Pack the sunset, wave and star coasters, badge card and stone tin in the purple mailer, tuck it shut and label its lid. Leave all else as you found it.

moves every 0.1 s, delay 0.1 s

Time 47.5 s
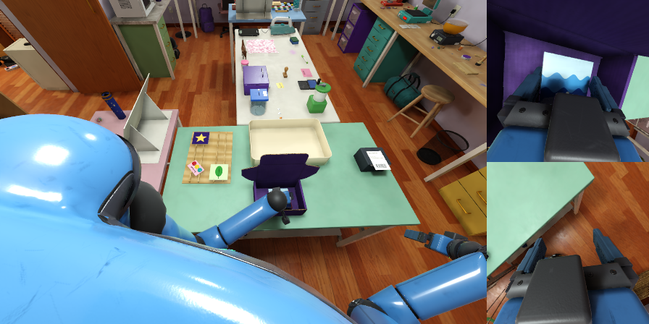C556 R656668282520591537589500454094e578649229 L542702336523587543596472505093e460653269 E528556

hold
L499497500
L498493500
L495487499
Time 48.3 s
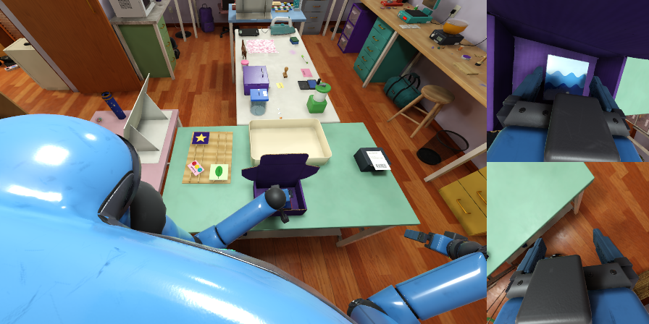C556 R656668282520591537589500454094e579649230 L539692336523587543596472505094e459653268 E528556

hold
hold
hold
L498489500501502503494
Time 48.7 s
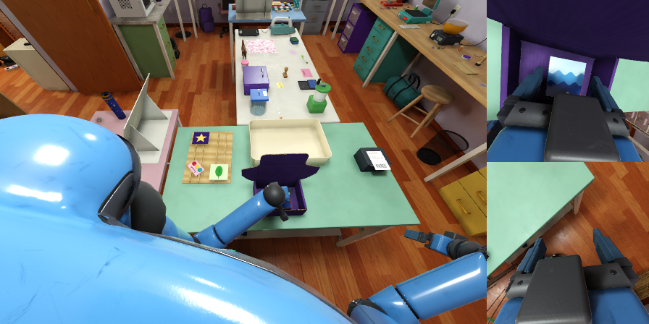C556 R656668282520591537589500454094e579649230 L539690336523587543596472505094e459653268 E528556

L494477500502504506500
L485466501503505510500
L475459503503506513500
L466459506503506513500
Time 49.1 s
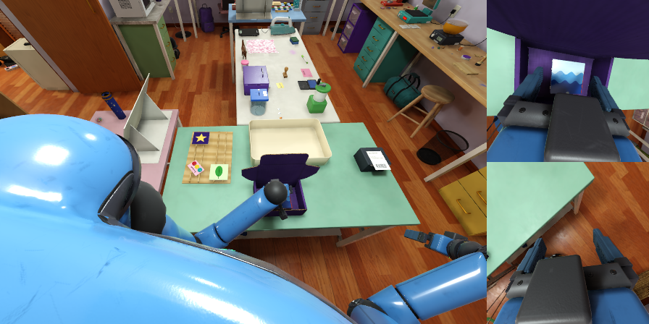C556 R656668282520591537589500454094e579649230 L534678336516588545599483497088e461653269 E528556

L460462509503505512500
L455467512503504511500
L453471514503503510500
L452474517503503509500
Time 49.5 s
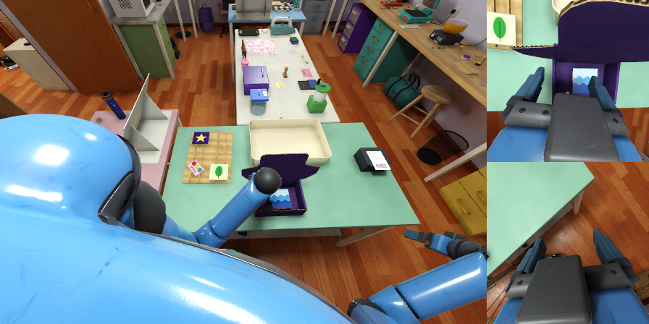C556 R656668282520591538589500454094e579649230 L516662340505588548599500489088e460653269 E528556

L451477519503503508500
L451480521503502507500
L451483523503501507500
L451485526502501506500
